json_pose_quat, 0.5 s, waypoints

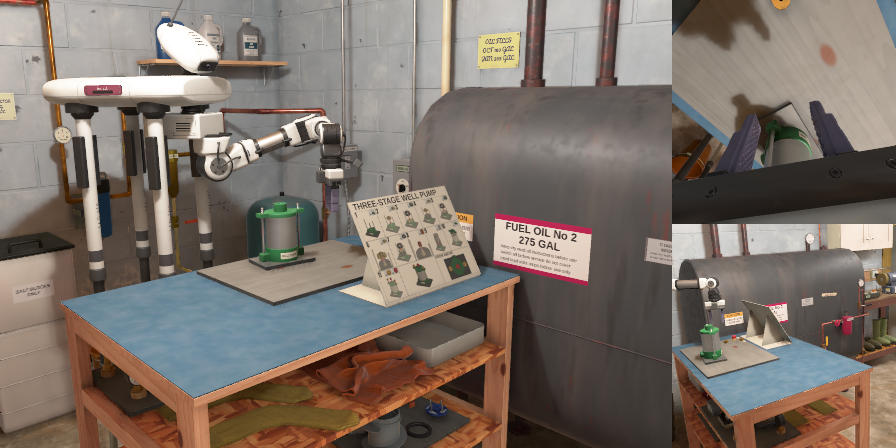R 685 -129 185, 0 0 -100, 50 -87 0, 53. Base. Camera 1122 -1962 542, -22 95 -21, 97 22 -1
{"arm": {"position": [0.685, -0.129, 0.185], "rotation": [0.002, -0.966, -0.257, 0.001], "gripper": 0.053}, "base": [0.000, 0.000, 0.000]}

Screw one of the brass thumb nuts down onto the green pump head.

{"arm": {"position": [0.800, -0.090, 0.061], "rotation": [0.001, -0.860, -0.510, -0.002]}}
